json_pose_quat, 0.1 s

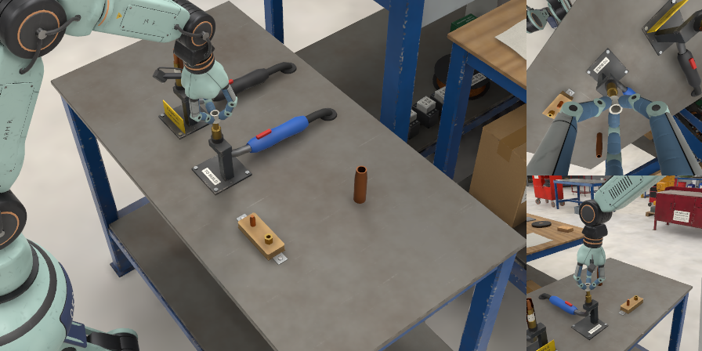R 405 245 983, 10 10 -99, 75 65 14, 14, tips 0 -13 146, 14 8 146, -14 8 146. Base. Camera 323 -964 2081, 10 67 -73, 98 -19 -5
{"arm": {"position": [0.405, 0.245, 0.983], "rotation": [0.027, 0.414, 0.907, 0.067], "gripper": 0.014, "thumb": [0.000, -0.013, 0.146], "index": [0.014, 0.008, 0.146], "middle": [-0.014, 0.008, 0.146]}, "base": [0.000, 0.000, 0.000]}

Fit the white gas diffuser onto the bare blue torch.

{"arm": {"position": [0.404, 0.245, 0.975], "gripper": 0.000, "thumb": [0.000, -0.006, 0.143], "index": [0.002, 0.002, 0.140], "middle": [-0.002, 0.001, 0.140]}}
